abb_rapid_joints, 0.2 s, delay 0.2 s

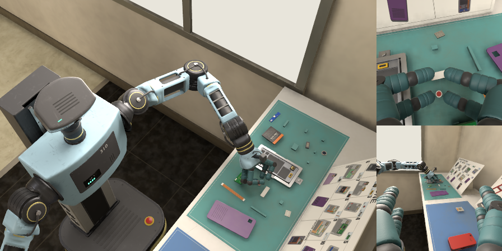R joints 24 57 31 98 -43 93 -132, 392 -336 289, 27 96 -7, 96 -26 10, 112, tips 19 -66 131, 19 66 131, -19 66 131, -19 -66 131. L joints 54 76 -50 113 -112 53 -67, 578 311 40, 71 -19 -68, -26 -96 0, 10, tips 19 13 109, 19 -13 109, -19 -13 109, -19 13 109. Torso joints 521. Base. Camera 763 -325 1290, -36 45 -82, 80 59 -3
T_ROB_R: MoveAbsJ [23.5,57.0,31.3,98.3,-43.4,93.0,-132.3], vmax, fine, tool0;
T_ROB_R: g_MoveTo 111.7;
T_ROB_R: Set_thumb [18.6,-65.8,131.2];
T_ROB_R: Set_index [18.6,65.7,131.2];
T_ROB_R: Set_middle [-18.6,65.7,131.2];
T_ROB_R: Set_ring [-18.6,-65.7,131.2];
T_ROB_L: MoveAbsJ [54.5,76.0,-50.2,112.6,-112.3,52.8,-67.2], vmax, fine, tool0;
T_ROB_L: g_MoveTo 10.2;
T_ROB_L: Set_thumb [18.6,13.0,109.4];
T_ROB_L: Set_index [18.6,-13.4,109.2];
T_ROB_L: Set_middle [-18.6,-13.4,109.2];
T_ROB_L: Set_ring [-18.6,13.4,108.9];
Set_torso [521.0];
Set_base [0.0,0.0,0.0];

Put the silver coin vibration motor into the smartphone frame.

T_ROB_L: MoveAbsJ [53.0,75.8,-51.0,112.3,-113.5,50.8,-67.2], vmax, fine, tool0;
T_ROB_L: Set_thumb [18.6,13.1,109.3];
T_ROB_L: Set_index [18.6,-13.5,109.1];
T_ROB_L: Set_middle [-18.6,-13.0,109.2];
T_ROB_L: Set_ring [-18.6,12.8,109.2];
